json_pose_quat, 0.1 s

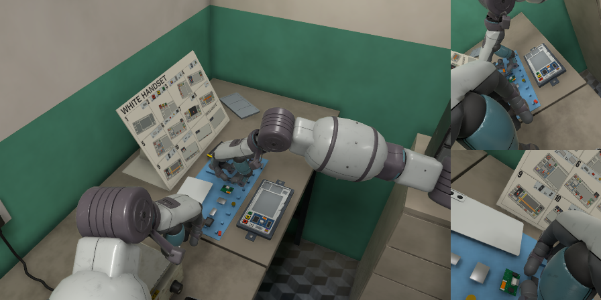R 698 -505 30, 0 0 -100, 100 -8 0, 0, tips 24 43 133, 27 73 135, 9 54 93. L 641 -190 154, 0 0 -100, -2 100 0, 30, tips 21 -33 153, 30 -83 155, 6 -83 154. Base. Camera 368 145 786, 35 -66 -66, -88 -47 0
{"right": {"position": [0.698, -0.505, 0.030], "rotation": [0.000, 0.736, 0.677, -0.001], "gripper": 0.000, "thumb": [0.024, 0.043, 0.133], "index": [0.027, 0.073, 0.135], "middle": [0.009, 0.054, 0.093]}, "left": {"position": [0.641, -0.190, 0.154], "rotation": [0.001, 0.011, -1.000, 0.001], "gripper": 0.030, "thumb": [0.021, -0.033, 0.153], "index": [0.030, -0.083, 0.155], "middle": [0.006, -0.083, 0.154]}, "base": [0.000, 0.000, 0.000]}

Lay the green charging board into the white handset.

{"right": {"position": [0.698, -0.501, 0.024], "middle": [0.009, 0.054, 0.092]}, "left": {"position": [0.641, -0.190, 0.153], "index": [0.030, -0.083, 0.154]}}
